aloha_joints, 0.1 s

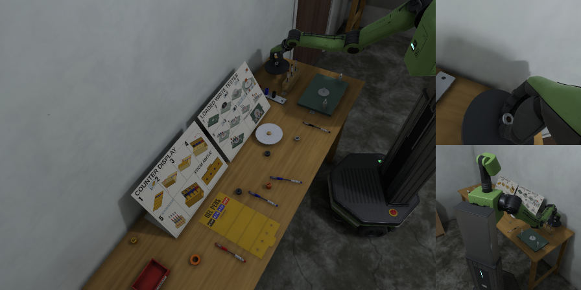R joints 31 23 62 -68 37, 611 -413 105, -5 5 -100, 71 -70 -7, 15, tips 16 33 124, 24 63 125, 5 63 125, -10 43 56. Torso joints 821. Base. Camera 690 1028 1294, 14 -58 -80, -99 -9 -11
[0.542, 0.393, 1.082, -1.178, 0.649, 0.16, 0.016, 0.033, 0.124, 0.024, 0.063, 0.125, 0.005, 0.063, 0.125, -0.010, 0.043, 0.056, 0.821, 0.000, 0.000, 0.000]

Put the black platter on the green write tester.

[0.543, 0.394, 1.089, -1.185, 0.648, 0.01, 0.017, 0.052, 0.117, 0.022, 0.055, 0.122, 0.006, 0.052, 0.120, -0.010, 0.042, 0.056, 0.820, 0.000, 0.000, 0.000]
